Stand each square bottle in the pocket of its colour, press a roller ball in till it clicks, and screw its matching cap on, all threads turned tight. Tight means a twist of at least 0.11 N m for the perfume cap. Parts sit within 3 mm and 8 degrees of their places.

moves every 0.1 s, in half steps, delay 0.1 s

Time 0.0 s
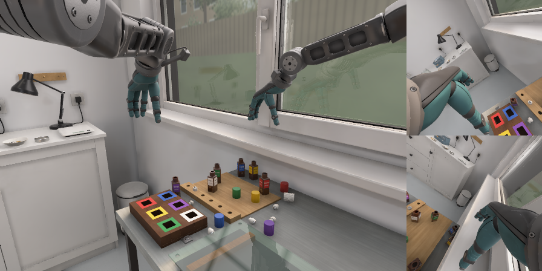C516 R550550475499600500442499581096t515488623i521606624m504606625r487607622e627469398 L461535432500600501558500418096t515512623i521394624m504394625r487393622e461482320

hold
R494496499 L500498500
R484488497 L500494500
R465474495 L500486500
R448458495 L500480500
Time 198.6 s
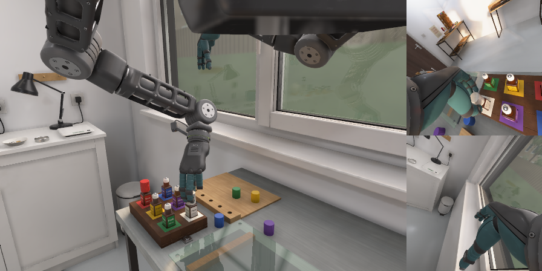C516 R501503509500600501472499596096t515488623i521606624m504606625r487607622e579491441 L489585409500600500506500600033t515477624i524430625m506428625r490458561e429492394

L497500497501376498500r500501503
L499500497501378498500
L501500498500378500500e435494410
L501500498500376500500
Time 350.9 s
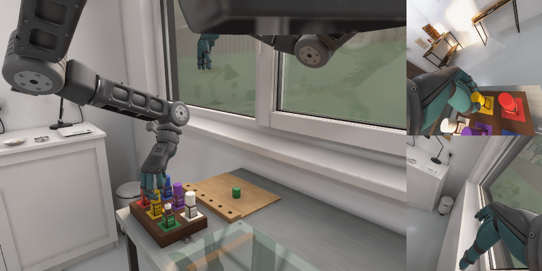C516 R501503509500600501472499596096t515488623i521606624m504606625r487607622e579491441 L465586412500600500535500594018t514470624i525436626m506439625r490458558e420498380

L500500500500522500500t502477492m500510496
L500500500500540500500t502479493m500509496r500499498
L499500502500556500500e505480524
L499500502500558500500t499479493i498514496m500507497e504470530
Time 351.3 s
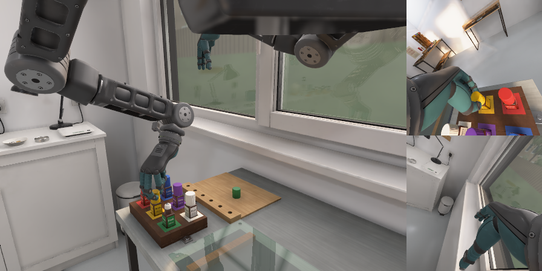C516 R501503508500600501472499596096t515488623i521606624m504606625r487607622e579491441 L465586412501600500557500582017t517470624i524435626m506441625r490457556e421496383

L497500501500548500500t497480493e503472528
L497500501500530500500t497481494m500504498
Lt498484495i499511497m500502499
Lt498487496i499509497m501500500e499492506
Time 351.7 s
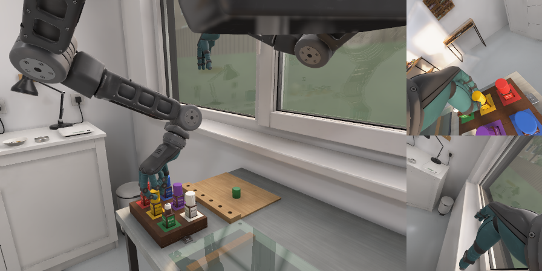C516 R501503509500600501472499596096t515488623i521606624m504606625r487607622e579491441 L465586412501600500574500567015t516469624i524435626m506443624r490457556e422493387

Lt497489497i499508498m501498501
Lt497491497i499507498
Lt497492498m500498501
L497500501t499496499i500504499m500499500
L497498501t501500500i500501500m500501500
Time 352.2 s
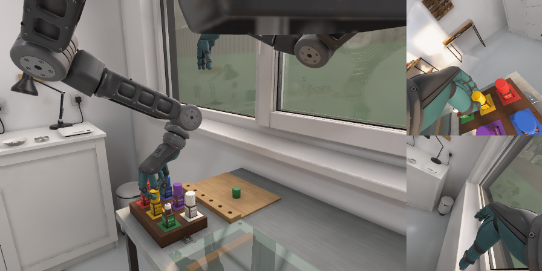C516 R501503509500600501472499596096t515488623i521606624m504606625r487607622e579491441 L465586412500600500574500567017t515470624i524435626m506440625r490457556e422492388

L497498501500488500500t501502500i500498500m500499499
L497500501500466500500t501504500i500495500m500497500
L499500502500442500500t500507500i500492500m500489500r500501502
L499500502500422500500t500507500i500496500r500502506
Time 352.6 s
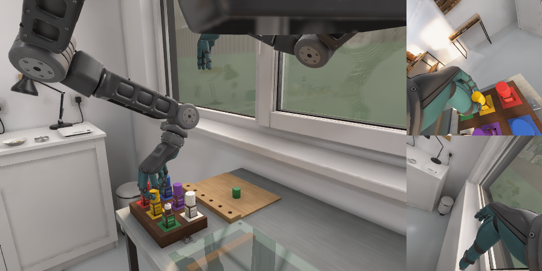C516 R501503509500600501472499596096t515488623i521606624m504606625r487607622e579491441 L465585413500600500558500581026t515474624i524430626m506437625r490457556e421493386

L500500500500412500500t500504500r500503507
L499500497500408500500t500501500r500502506
L498500499500418500500t500499500r500501504
L498500499500434500500r500500503
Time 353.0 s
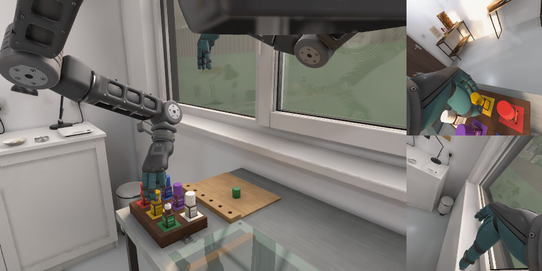C516 R501503509500600501472499596096t515488623i521606624m504606625r487607622e579491441 L465585413500600500506500600034t515478624i524428626m506429625r490460563e418495381

L500500500500456500500
hold
hold
hold
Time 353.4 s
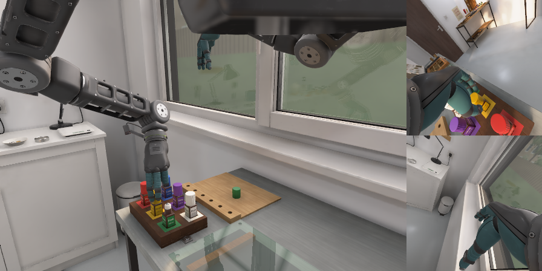C516 R501503509500600501472499596096t515488623i521606624m504606625r487607622e579491441 L464585413500600500480500598033t515477624i524428626m506429625r490460566e415496376

L500500500500500500500
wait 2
Lt500495500i500507499m500504500
L501500498
Lm500504500
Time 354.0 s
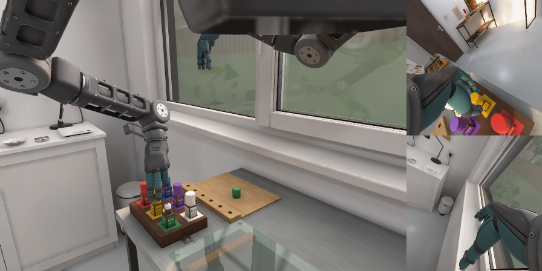C516 R501503509500600501472499596096t515488623i521606624m504606625r487607622e579491441 L465585413500600500480500598029t515475624i524432625m506431625r490460566e415496376

L501502498500502500500t500496500i500504500m500504500
L500502500500518500500t499496500m500504500
L502500501500538500500t500492498i499503499m500503499e512494523
L502500501501562498500t503472489i498512496m499512495r500500498
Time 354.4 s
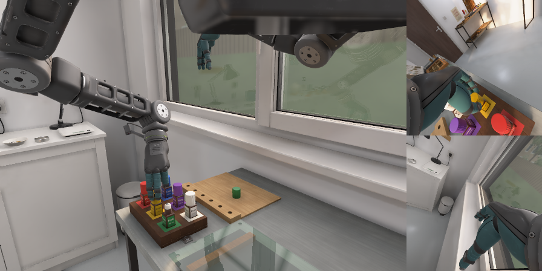C516 R500503509500600501472499596096t515488623i521606624m504606625r487607622e579491441 L464586412500600500488500599021t515472625i524436625m506435625r490460566e417496378

L502500501500576500500t506456476i497521491m499520489r500500497
L501500498500568500500t505454472i497525489m499522488
L500500500500550500500t502454472i496527488m499523488r500500497
L497498501500526500500t499456473r500500497
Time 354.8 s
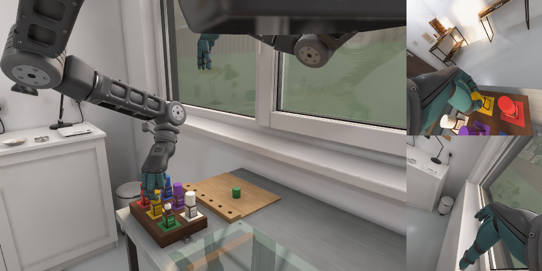C516 R501503509500600501472499596096t515488623i521606624m504606625r487607622e579491441 L465586412501600500534499594014t522467623i530439624m507437624r490460563e420495383

Lt497460478i490519492m499520490
L497500501501502503500t495467484i493517493m499517492r500500497
Lt493475489i494514495m500513494
Lt491482493i495511496m500509496r500499497
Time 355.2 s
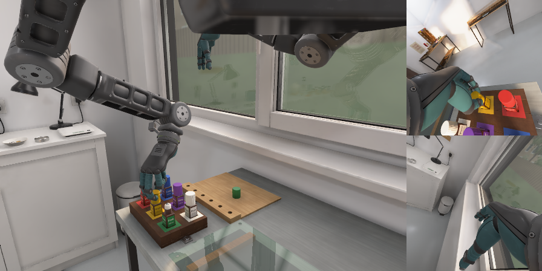C516 R501503509500600501472499596096t515488623i521606624m504606625r487607622e579491441 L465586413500600500541500591014t521466623i527438625m505437625r490460559e420495384

Lt494490497i497507498m501506498
Lt499496499i500502499m500503499r500500501
L503498499t503500500i502498501m499500500
L503486499t503501499i502496500m499498499
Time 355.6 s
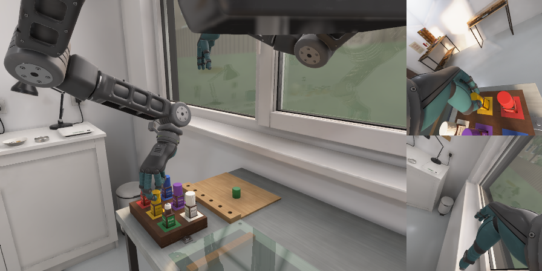C516 R500503509500600501472499596096t515488623i521606624m504606625r487607622e579491441 L465586413500600500541500591017t518468624i525438625m505435625r490459557e420495384

L502470501500498500500t502503499i501494500m500496499
L507454505500482500500t497511500i499490500m501490500r500500503
L518446510500464500500t495511501i498493500r500500505e486482498
L538452519500440500500t495507501m501497501r500500505e497492503
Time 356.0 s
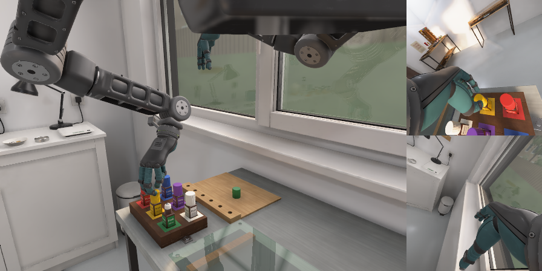C516 R501503509500600501472499596096t515488623i521606624m504606625r487607622e579491441 L465580413500600500537500593026t521472623i526431625m505431624r490460560e418493383

L553466530500424500500m501501500r500500504
L569486537499416497500i499500500m501502500
L578500541501416498500t499500500
L585512544500418500500r500500501
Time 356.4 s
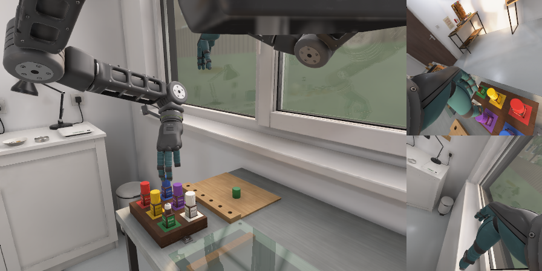C516 R501503509500600501472499596096t515488623i521606624m504606625r487607622e579491441 L475573418500600500488500599037t516479624i524428625m506427625r490460565e419494384

L588520548500420500500
L590526548501422498500e534530506
L590530548501422498500e533528504
L588534548502422501500
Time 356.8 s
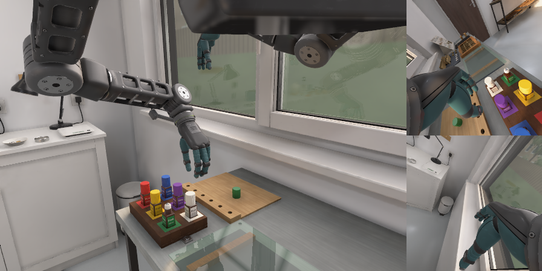C516 R501503509500600501472499596096t515488623i521606624m504606625r487607622e579491441 L493576427500600500436500577037t515479624i524428625m506427625r490460566e426500385

L587538545502422501500
L582538543503422499500
L574536539503424499500
L562532534503432499500
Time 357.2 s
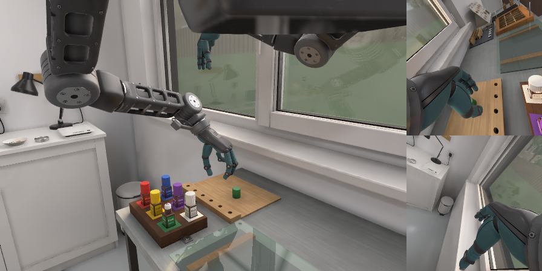C516 R501503509500600501472499596096t515488623i521606624m504606625r487607622e579491441 L513584438500600499403500525037t515479624i524428625m506427625r490460566e435508384

L551526527503446499500
L538518519502466501500e517510501
L525514513502482501500
L512506507
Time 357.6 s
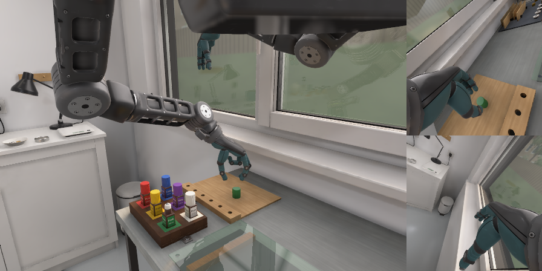C516 R501503509500600501472499596096t515488623i521606624m504606625r487607622e579491441 L522589442500600499400500493037t515479624i524428625m506427625r490460566e439511383

hold
hold
hold
hold
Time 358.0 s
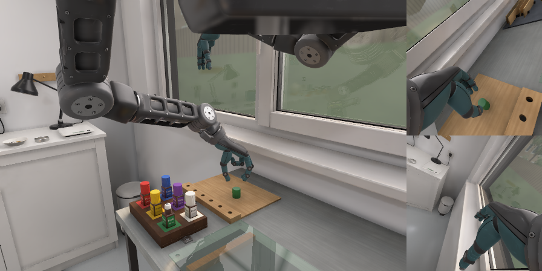C516 R501503509500600501472499596096t515488623i521606624m504606625r487607622e579491441 L524589443500600500401500490037t515479624i524428625m506427625r490460566e440511383

L500512500
L500526500
L501540498
L500546500
L500542500
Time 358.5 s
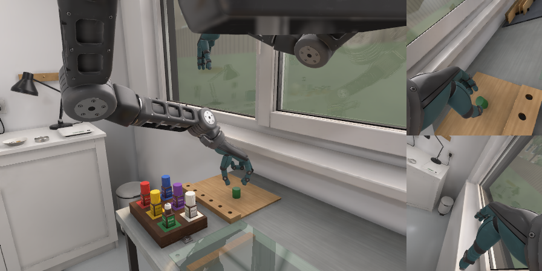C516 R501503509500600501472499596096t515488623i521606624m504606625r487607622e579491441 L524595443500600500401500490037t515479624i524428625m506427625r490460566e443514383

L500530500
hold
L500504500
hold
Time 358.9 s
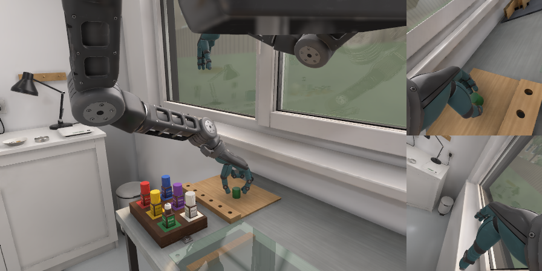C516 R501503509500600501472499596096t515488623i521606624m504606625r487607622e579491441 L524600443500600500401500490037t515479624i524428625m506427625r490460566e445515383

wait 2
Lt500489500i500510500m500510500
Lt501488498i499505499m500506498r500500499
Lt500497500i500503500m500503500r499500500
Lt500498500i500504500m500504500r499500500
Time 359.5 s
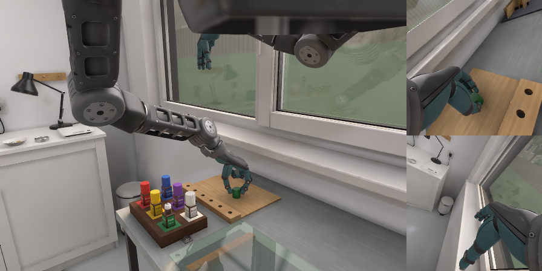C516 R501503509500600501472499596096t515488623i521606624m504606625r487607622e579491441 L524600443500600500401500490023t516471623i523433625m506433624r490460566e445515383

Lt501486496i499508498m500509498r500500499
L500498500500498500500t504465485i498518494m499518492r500500497
L498488499t506453472i497524489m499523487
L496474498500494500500t506455473i497523490r500500497
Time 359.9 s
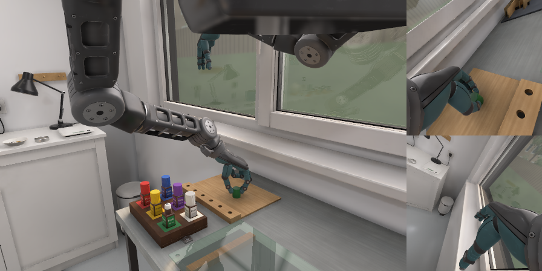C516 R501503509500600501472499596096t515488623i521606624m504606625r487607622e579491441 L524600443500600500401500489014t517466622i525440624m504435625r490460563e445515382

L487460490500476500500t504462480i496517493m501523489r500500497
L477452479500456500500t495484493i497502500m508527487
L461450459500440500500t492491496i497503499m508523490r500499497e431510417
L451446448500428500500t495490496i497503499m509523490r500499497e439522386
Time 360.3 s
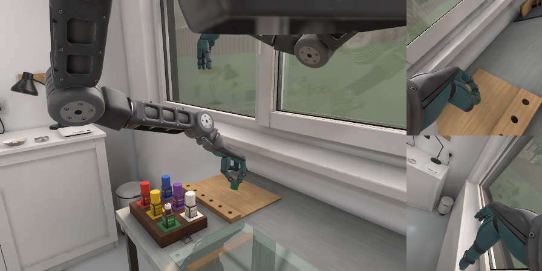C516 R501503509500600501472499596096t515488623i521606624m504606625r487607622e579491441 L520592440500600501405500469000t522453618i524448621m497431626r490460561e437514378

L440446439498424499500t496493497i499499501m508521491e446522369
L431448433500424500500t499494498i500496502m504521492r500499497e456512367
L426452430500426500500t500494498m499513496
L425456428500426500500t499515505i501492503m500491505r500501506
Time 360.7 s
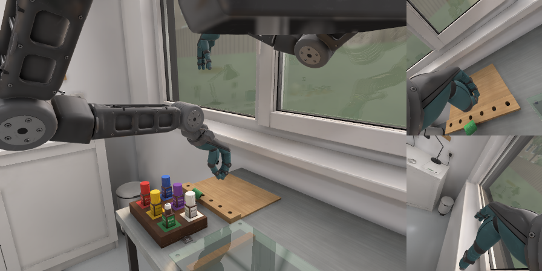C516 R501503509500600501472499596096t515488623i521606624m504606625r487607622e580491441 L508581427501600500434501425000t516454619i523445623m506447620r490458557e425517353

L425464428500430500500
L451480452499454502500
L479494482499482502500r500500504
hold
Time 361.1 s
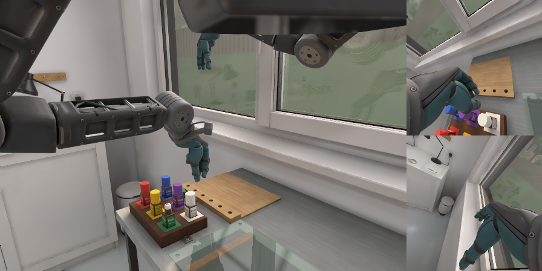C516 R500503508500600500472499596096t515488623i521606624m504606625r487607622e580491441 L495574416501600500468500405015t515468624i524438625m506438625r490459564e421515330

hold
hold
L500500500500500500500
hold
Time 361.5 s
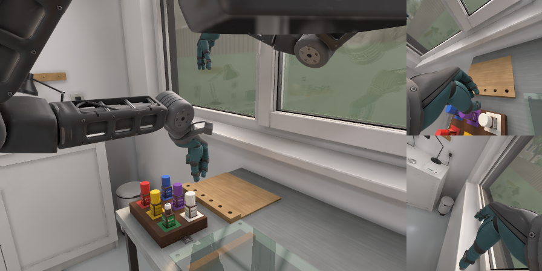C516 R501503509500600501472499596096t515488623i521606624m504606625r487607622e579491441 L495575416501600500468500405016t515469624i524438625m506438625r490459566e421515331

hold
hold
hold
hold
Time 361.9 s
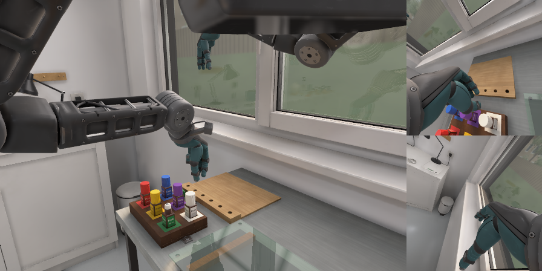C516 R501503509500600501472499596096t515488623i521606624m504606625r487607622e579491441 L495574416501600500468500405016t515469624i524438625m506438625r490459566e421515331

hold
hold
hold
Lt500501500i500498500
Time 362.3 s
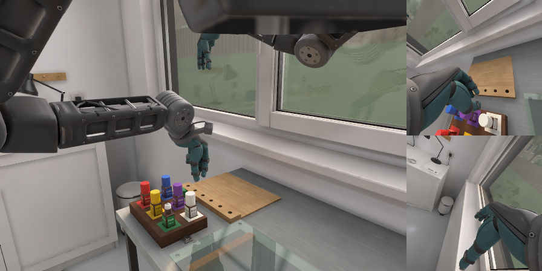C516 R501503509500600501472499596096t515488623i521606624m504606625r487607622e579491441 L495574416501600500468500405016t515469624i524438625m506438625r490459566e421515331

Lt500509502i500488502m500505496
Lt500524503i498473503m499518478
Lt500536500i496464499m500519462
Lt500534497i493469496m500510459
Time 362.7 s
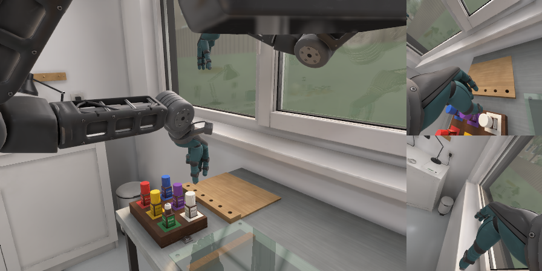C516 R501503509500600501472499596096t515488623i521606624m504606625r487607622e579491441 L495574416501600500468500405042t515490627i522412629m505455604r490459566e421515331

Lt500522496i493483495m501503474
hold
Lm500500495
Lm500499496
